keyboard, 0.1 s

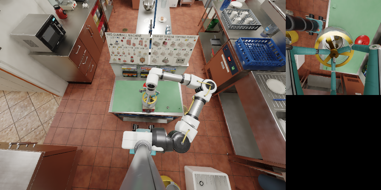R 61 837 336, 0 100 0, 36 0 93, 24, tips 0 -17 165, 18 10 167, -16 9 166. Base. Camera 2026, 0 92 40, 100 0 0

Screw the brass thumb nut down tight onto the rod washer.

> a1 w1 e13 l1 x15
